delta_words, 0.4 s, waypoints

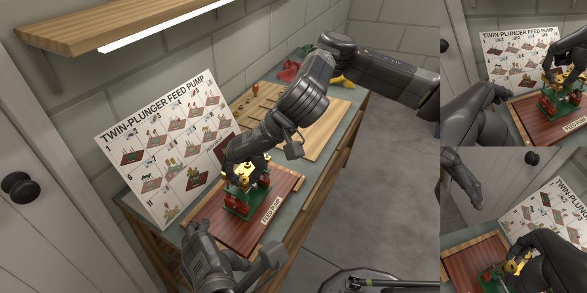R 21 444 390, 0 100 -1, -99 0 13, 16, tips 14 31 124, 24 62 125, 7 63 124, -9 41 58, -21 40 52. L -26 457 241, 29 79 54, 73 18 -66, 96, tips 15 12 123, 21 -106 124, 4 -106 125, -13 -107 122, -28 -104 102. Base. Camera 610, -5 65 75, 100 8 0

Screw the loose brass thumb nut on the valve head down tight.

R left 2 cw 56 close 15t503515495i499493498m499496498r499501499l500501499 L near 1 B500500500
